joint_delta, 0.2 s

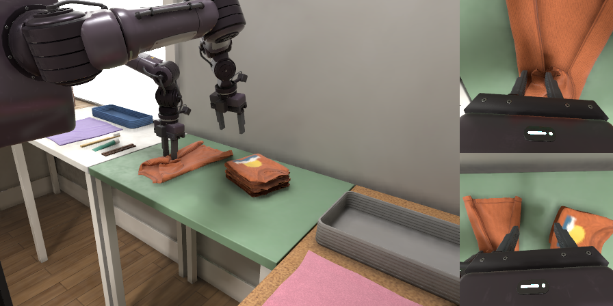R joints 103 17 -116 69 -64 8 139, 644 -117 142, 24 0 -97, 8 -100 2, 70. L joints 91 13 -115 75 -67 7 151, 526 64 30, -1 1 -100, -4 -100 -1, 35. Torso joints 733. Base. Camera -192 -777 482, 72 58 -38, 63 -78 2

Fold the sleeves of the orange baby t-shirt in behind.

L496500499501504495500500 B500500500
